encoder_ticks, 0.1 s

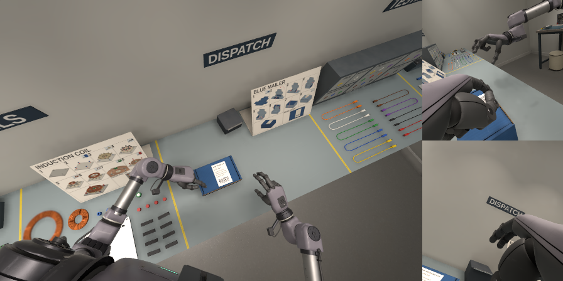R joints -28 24 111 121 -35 -91, 349 -156 1053, 48 62 -61, 58 30 76, 79, tips 15 0 125, 25 94 126, 5 94 126, -11 40 66, -27 38 59. L joints -19 18 103 -113 79 120, 253 121 1024, -27 -29 -92, -47 87 -14, 0, tips 32 -78 95, 26 -110 121, 5 -40 64, -11 -37 58, -27 -36 55. Torso joints 698. Base. Camera 214 16 1785, 35 10 -93, 28 -96 0
1725,2317,3306,3425,1649,1011,79,15,0,125,25,94,126,5,94,126,-11,40,66,-27,38,59,1832,2248,3218,757,2942,3414,0,32,-78,95,26,-110,121,5,-40,64,-11,-37,58,-27,-36,55,698,0,0,2048

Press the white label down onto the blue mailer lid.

1727,2322,3305,3432,1651,1009,96,15,-11,124,25,101,125,5,105,126,-11,40,66,-27,37,59,1822,2268,3229,776,2938,3421,0,32,-78,95,26,-110,121,5,-40,64,-11,-37,58,-27,-35,55,698,0,0,2048
